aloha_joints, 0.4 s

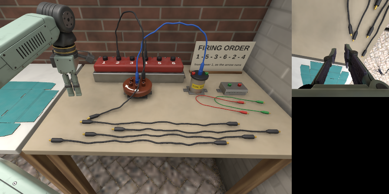R joints -79 113 78 86 73 105 64, 663 302 978, -3 10 -99, -96 -27 0, 24. Torso joints 569. Base. Camera 241 5 1308, 76 4 -64, 6 -100 0
[-1.383, 1.970, 1.369, 1.507, 1.274, 1.829, 1.108, 0.20, 0.569, 0.000, 0.000, 0.000]

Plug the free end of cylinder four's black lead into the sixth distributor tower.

[-1.409, 1.948, 1.388, 1.700, 1.242, 1.762, 0.807, 0.20, 0.569, 0.000, 0.000, 0.000]
